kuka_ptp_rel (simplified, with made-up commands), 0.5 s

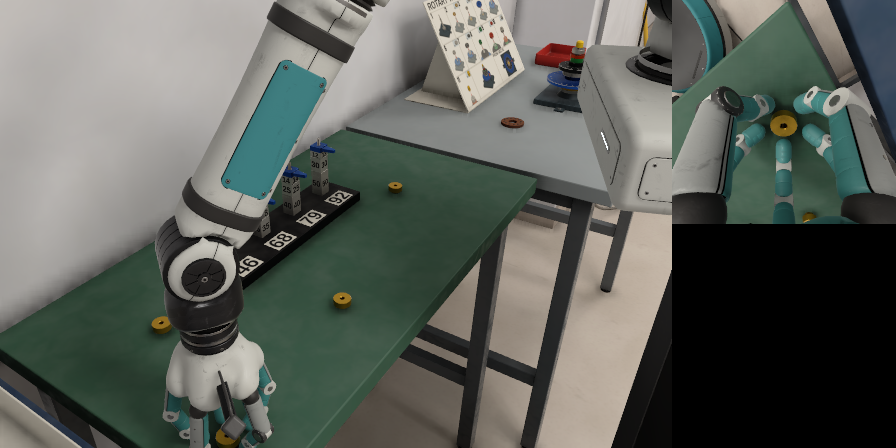R joints -34 66 82 0 32 55, 536 309 20, 0 0 -100, 93 -36 0, 41, tips 0 -28 147, 28 -9 147, 17 23 147, -17 23 146, -27 -9 147. Torso joints 870. Base. Camera 295 741 599, 20 -83 -53, -97 -22 -2

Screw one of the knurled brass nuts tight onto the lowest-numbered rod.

PTP_REL {A1 -0.01, A2 0.38, A3 -0.36, A4 0.01, A5 -0.02, A6 0.00}
GRIP(41.7)
